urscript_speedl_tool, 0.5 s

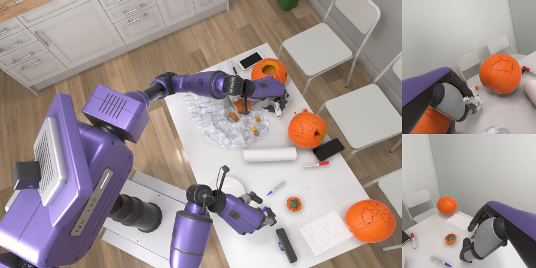R 60 1295 201, 48 82 30, 61 -7 -79, 12, tips 29 55 196, 30 110 198, 11 76 130, -17 70 116, -37 68 104. L 178 1389 729, 25 96 -10, -92 21 -33, 6, tips 26 -62 217, 37 -93 219, 7 -95 219, -22 -89 213, -48 -93 191. Camera 1489, -16 91 40, 99 17 0

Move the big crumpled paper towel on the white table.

speedl(in_tool([0.000, 0.000, 0.000, 0.00, 0.00, 0.00]), a=5) # right
rq_move(237) # right
set_thumb([0.000, 0.000, 0.000]) # right
set_index([0.000, 0.000, 0.000]) # right
set_middle([0.000, 0.000, 0.000]) # right
set_ring([0.000, 0.000, 0.000]) # right
set_little([0.000, 0.000, 0.000]) # right
speedl(in_tool([0.045, 0.090, -0.110, -0.07, 0.09, 0.41]), a=5) # left
rq_move(247) # left
set_thumb([0.000, 0.000, 0.000]) # left
set_index([0.000, 0.002, 0.000]) # left
set_middle([0.000, 0.000, 0.000]) # left
set_ring([0.000, 0.002, 0.000]) # left
set_little([0.000, 0.000, 0.000]) # left
